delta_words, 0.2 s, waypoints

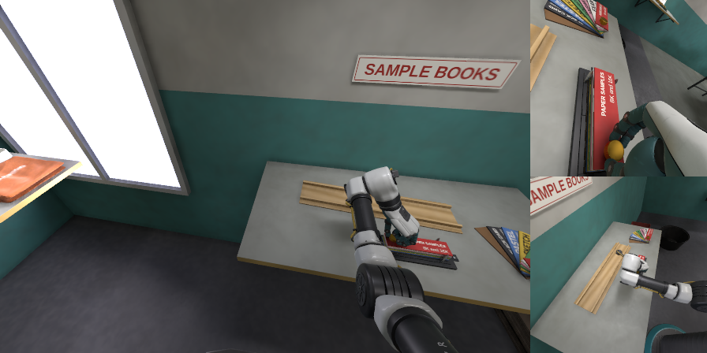R 421 595 398, 0 100 0, 77 0 -64, 20, tips 15 30 124, 24 65 125, 6 65 125, -10 42 56, -22 42 51. Base. Camera 662, 0 64 76, 100 0 0

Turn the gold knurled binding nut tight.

R up 1 near 1 cw 3 close 15t502509498i500496499m500496499r500501500l500500500 B500500500
